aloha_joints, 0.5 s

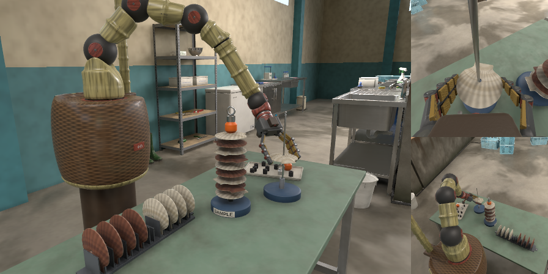R joints -29 43 48 56 -75 43 132, 737 188 143, 53 -46 -71, -65 -76 1, 103. Torso joints 373. Base. Camera 986 -879 490, -46 85 -24, 88 47 -2
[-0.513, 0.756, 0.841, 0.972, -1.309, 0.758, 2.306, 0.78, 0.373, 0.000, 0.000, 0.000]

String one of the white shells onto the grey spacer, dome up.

[-0.511, 0.936, 0.849, 0.835, -1.363, 0.746, 2.375, 0.89, 0.373, 0.000, 0.000, 0.000]
